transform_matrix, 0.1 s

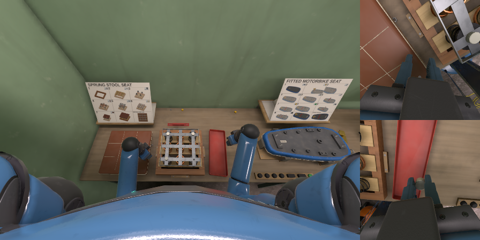R 410 -308 186, 17 4 -99, 26 -97 1, 21. L 350 198 152, 12 -12 -99, -71 -71 0, 31. Base. Head 0 58. Camera 99 0 946, 53 0 -85, 0 -100 0
right matrix: 0.952 0.258 0.167 0.410 0.255 -0.966 0.037 -0.308 0.171 0.007 -0.985 0.186; gripper: 0.021
left matrix: 0.698 -0.706 0.120 0.350 -0.695 -0.708 -0.122 0.198 0.171 0.002 -0.985 0.152; gripper: 0.031
base: 0.000 0.000 0.000
head: 0.001 1.012

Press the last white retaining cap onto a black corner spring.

right matrix: 0.951 0.260 0.168 0.394 0.256 -0.966 0.045 -0.259 0.174 0.000 -0.985 0.185; gripper: 0.000
left matrix: 0.698 -0.706 0.120 0.350 -0.695 -0.708 -0.122 0.197 0.171 0.002 -0.985 0.152
